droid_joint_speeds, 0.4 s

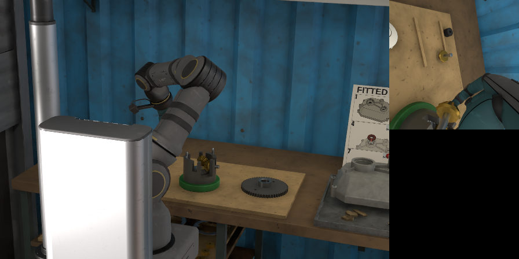R joints 43 40 82 104 106 -69 -145, 492 80 147, -12 -47 -88, 93 24 -26, 25, tips 13 13 104, 13 64 105, 6 38 53. Torso joints 535. Base. Camera -1179 -529 760, 90 30 -31, 32 -95 2

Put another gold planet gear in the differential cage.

[1.43, 0.18, 0.68, 0.71, -0.07, 0.77, 0.58, 0.88, 0.000, 0.000, 0.000, 0.000, 0.000, 0.000, 0.000, 0.000, 0.000, 0.000, 0.000, 0.000, 0.000]
